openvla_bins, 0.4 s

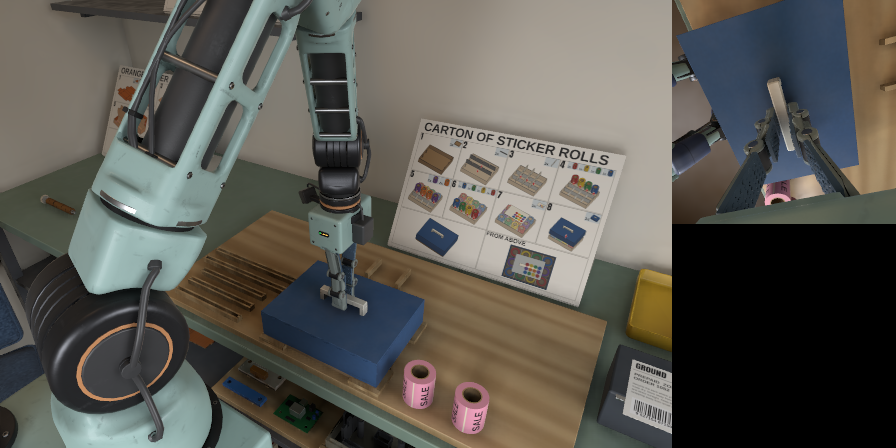R 13 122 859, 3 85 53, 54 -46 70, 12. Base. Camera 664, -3 -85 -53

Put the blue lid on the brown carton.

128 129 129 127 128 128 73 128 128 128
